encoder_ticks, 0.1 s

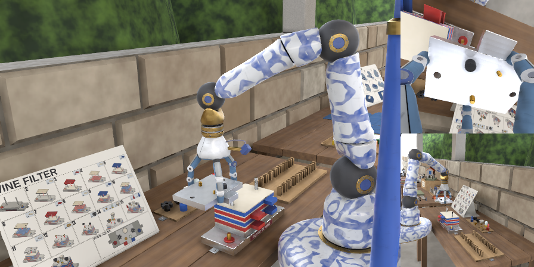R joints -49 3 -23 116 1 61 -53, 377 163 197, 1 0 -100, 20 98 0, 124, tips 0 -70 148, 62 35 147, -60 34 147. Torso joints 481. Base. Camera -233 919 630, 63 -73 -28, -77 -64 -5
1488,2088,1790,3368,2062,2737,1449,124,0,-70,148,62,35,147,-60,34,147,481,0,0,2048

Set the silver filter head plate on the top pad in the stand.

1533,2029,1759,3409,2034,2751,1385,110,0,-23,145,0,0,133,1,1,133,481,0,0,2048
